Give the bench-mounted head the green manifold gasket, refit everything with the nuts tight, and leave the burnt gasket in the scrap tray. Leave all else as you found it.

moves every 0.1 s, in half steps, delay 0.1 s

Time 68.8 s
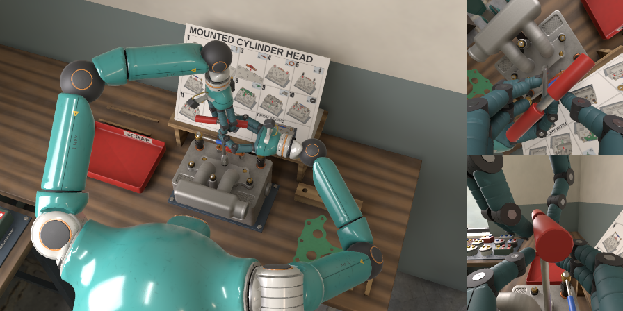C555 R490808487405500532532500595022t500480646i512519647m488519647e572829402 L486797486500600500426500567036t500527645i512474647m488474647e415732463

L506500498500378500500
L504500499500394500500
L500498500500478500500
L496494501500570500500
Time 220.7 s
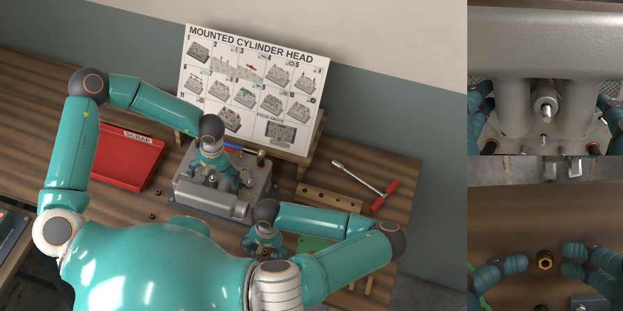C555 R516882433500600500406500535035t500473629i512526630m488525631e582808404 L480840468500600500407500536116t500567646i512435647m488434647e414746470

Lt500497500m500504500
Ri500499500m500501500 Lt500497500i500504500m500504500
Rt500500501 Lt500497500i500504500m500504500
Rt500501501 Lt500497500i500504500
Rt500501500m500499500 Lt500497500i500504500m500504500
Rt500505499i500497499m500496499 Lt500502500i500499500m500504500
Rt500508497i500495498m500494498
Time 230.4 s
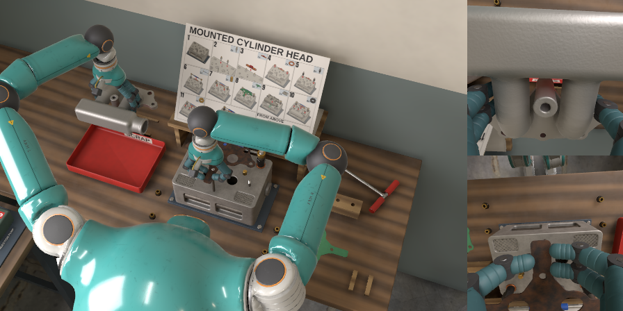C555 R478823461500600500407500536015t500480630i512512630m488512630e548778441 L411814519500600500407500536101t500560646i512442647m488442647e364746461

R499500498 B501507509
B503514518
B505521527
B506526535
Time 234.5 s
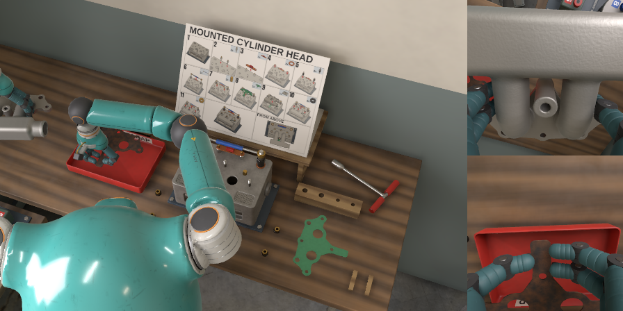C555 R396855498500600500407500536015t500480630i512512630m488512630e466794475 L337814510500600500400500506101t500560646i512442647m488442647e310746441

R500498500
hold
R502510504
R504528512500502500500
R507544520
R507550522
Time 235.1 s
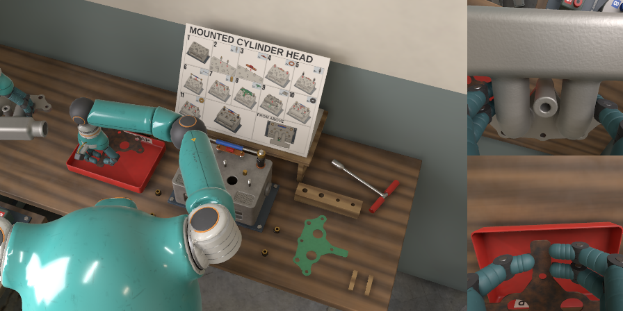C555 R396859500500600500407500536015t500480630i512512630m488512630e465797474 L337814510500600500400500506101t500560646i512442647m488442647e310746441

R507554520
R506554514
R502554506
R500552502
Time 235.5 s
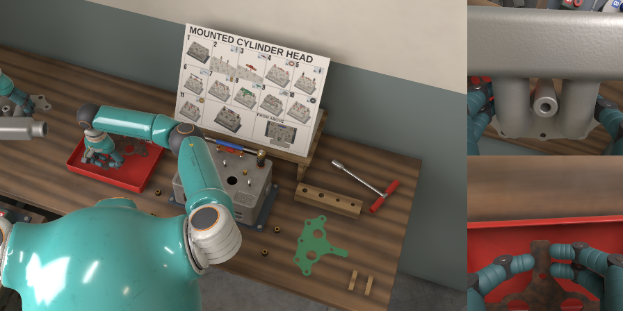C555 R397872504500600500407500536015t500480630i512512630m488512630e463803472 L337814510500600500400500506101t500560646i512442647m488442647e310746441

R500544500500502500500e490516492
R500532498
R500520498
hold
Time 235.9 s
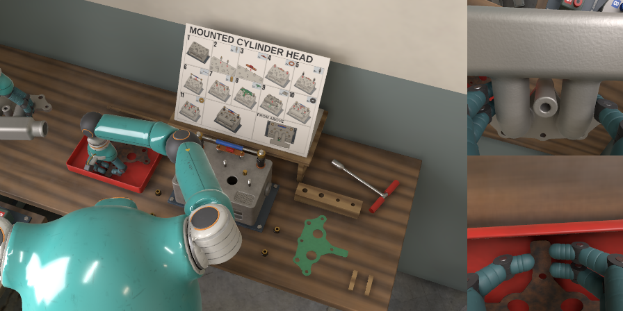C555 R397879505500600500407500537015t500480630i512512630m488512630e461806470 L337813510500600500400500506101t500560646i512442647m488442647e310746441

hold
hold
Rt500501500i500499500m500498499
Rt500500499i500500501m500500501
Rt500498500i500502500m500502500
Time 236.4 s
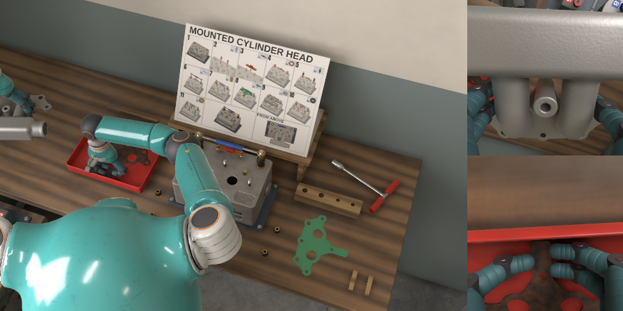C555 R397880504500600500407500537015t500480630i512512630m488512630e461806470 L337814510500600500400500506101t500560646i512442647m488442647e310746441

Rt500497500i500503500m500503500
Rt500495500i500505499m500505499
Rt500492501i500510500m500510500
Rt500492501i500509500m500510500
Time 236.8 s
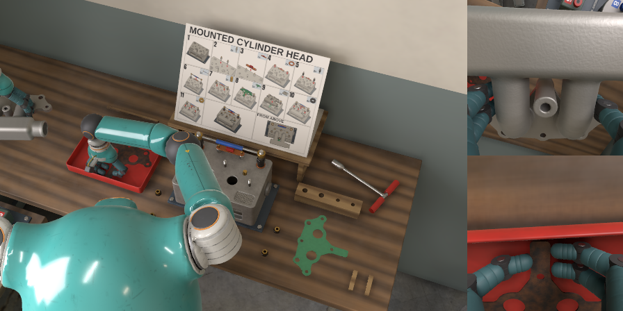C555 R397880504500600500407500537022t500476630i512515630m488515630e461806470 L337814510500600500400500506101t500560646i512442647m488442647e310746441

Rt500495500i500507501
Rt500501499
Rt500503499
Ri500501500
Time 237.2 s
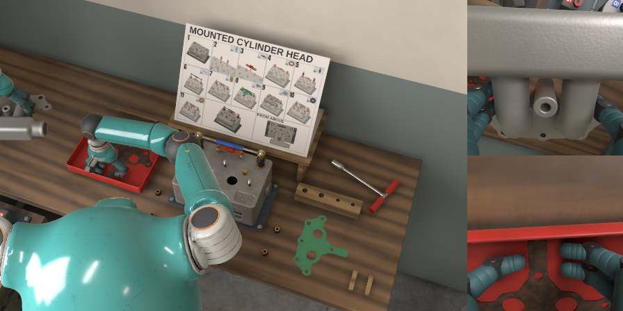C555 R397880504500600500407500537035t500471630i512523630m488524630e461806470 L337814510500600500400500506101t500560646i512442647m488442647e310746441

Rt500502500i500501500
R502486500
R502462500
R502442500
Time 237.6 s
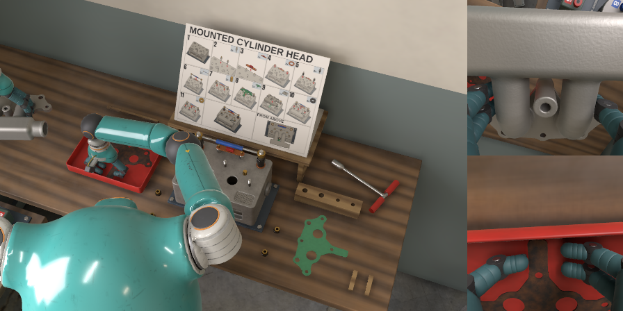C555 R398878504500600500407500537033t500474629i512524630m488524630e462804471 L337814510500600500400500506101t500560646i512442647m488442647e310746441

R504436498
R516436489
R537442473
R555452460e577476517
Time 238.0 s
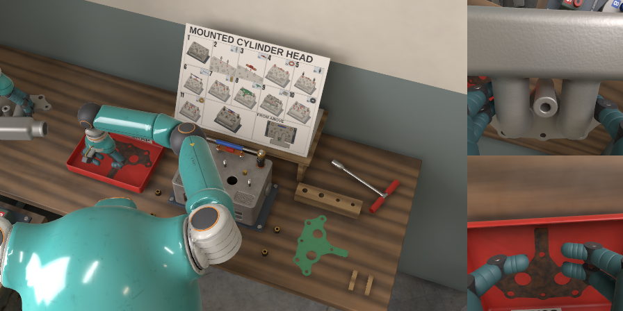C555 R400864503500600500407500537033t500474629i512524630m488524630e470798474 L337814510500600500400500506101t500560646i512442647m488442647e310746441

R568460452e586478513
R576464447
R576466443
R576466445
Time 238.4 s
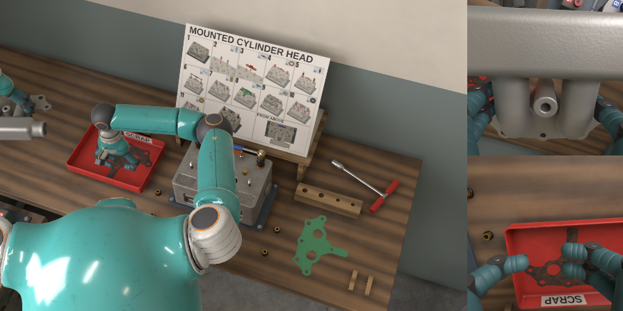C555 R415856492500600501407500537033t500474629i512524630m488524630e489794476 L337814510500600500400500506101t500560646i512442647m488442647e310746441

R576466445500500500500
R576468445
R576476445
R578484443
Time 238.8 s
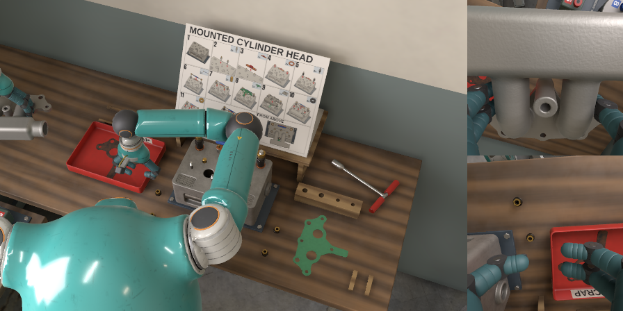C555 R431849480500600501407499537033t500474629i512524630m488524630e507792473 L337814510500600500400500506101t500560646i512442647m488442647e310746441

R580490443
R578506443e575492467
R570526446
R560540454
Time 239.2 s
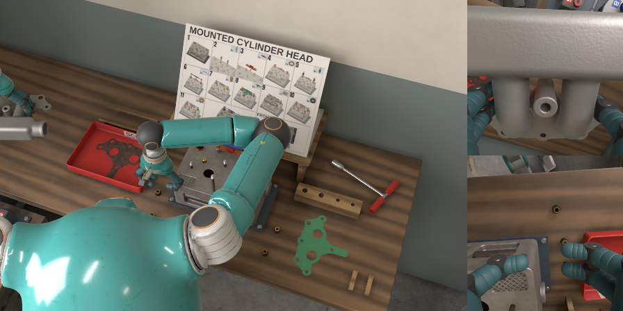C555 R448849467500600501407500537033t500474629i512524630m488524630e523791466 L337814510500600500400500506101t500560646i512442647m488442647e310746441

R541544469
R525534483
R510516492
hold
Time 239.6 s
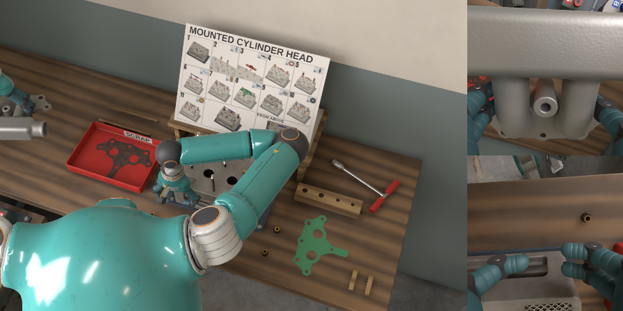C555 R456857461500600500407500537033t500474629i512524630m488524630e529794462 L337814510500600500400500506101t500560646i512442647m488442647e310746441

hold
B499498498
B498493491
R502500498 B496487482
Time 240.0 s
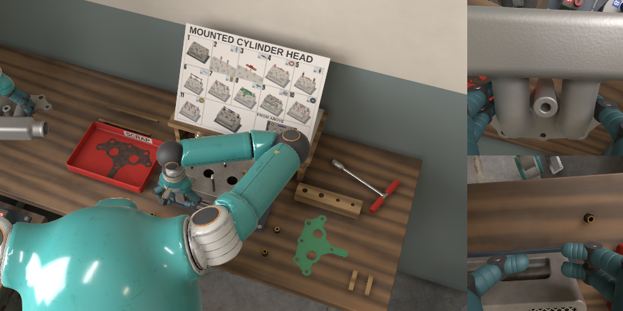C555 R458856460500600500408500539033t500474629i512524630m488524630e531794460 L341814511500600500400500507101t500560646i512442647m488442647e312746442

B494480472
B492474465
B490470459
B489467455
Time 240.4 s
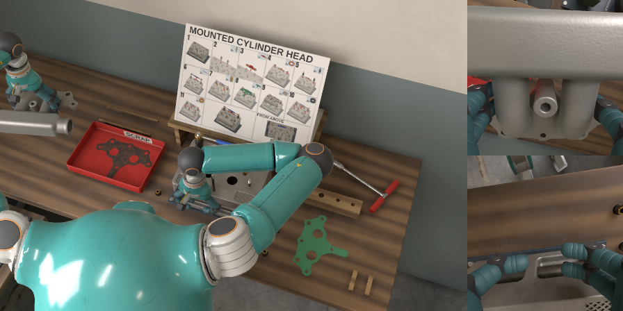C555 R475857454500600500412500547033t500474629i512524630m488524630e549794446 L363814516500600500401500517101t500560646i512442647m488442647e328746450

B489467454
B490467455
B491470459
B491474464
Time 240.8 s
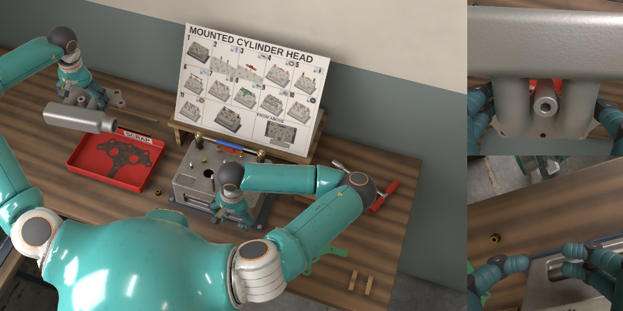C555 R499857442500600500419500558033t500474629i512524630m488524630e570794425 L396813518500600500405500530101t500560646i512442647m488442647e352746458

B493478470
B495484478
B497491488
hold
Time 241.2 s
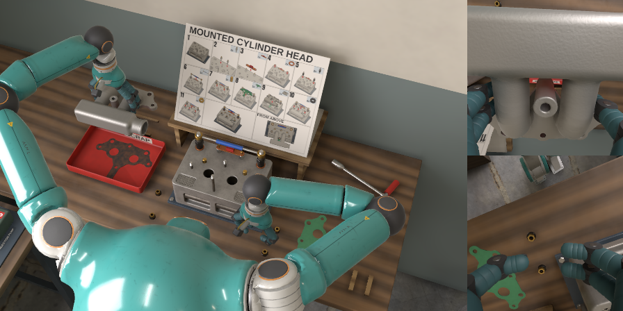C555 R510857434500600500423500564033t500474629i512524630m488524630e580794412 L413813517499600500407499536101t500560646i512442647m488442647e365746460

hold
hold
hold
hold
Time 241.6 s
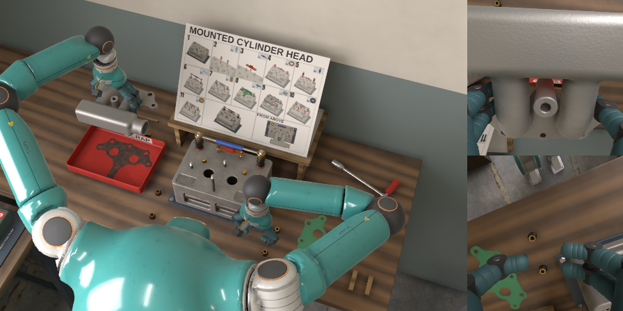C555 R509857435500600500423500564033t500474629i512524630m488524630e580794412 L412814518500600500407500536101t500560646i512442647m488442647e364746460

hold
hold
hold
R516502499500486500500
